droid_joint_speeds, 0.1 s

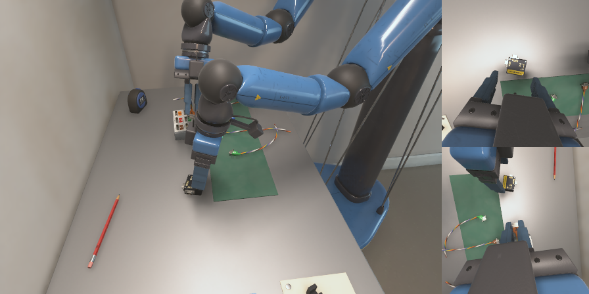R joints -26 46 69 13 -93 -54, 662 126 133, 23 36 -90, 97 -15 18, 13. L joints 8 38 74 7 -102 -32, 677 270 61, 19 -9 -98, -44 -90 0, 72. Torso joints 646. Camera 751 702 491, -20 -74 -64, -96 29 -3

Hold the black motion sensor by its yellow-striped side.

[0.00, 0.00, 0.00, 0.00, 0.00, 0.00, 1.00, 0.00, -0.02, -0.08, 0.00, 0.09, -0.01, 0.23, 0.000]
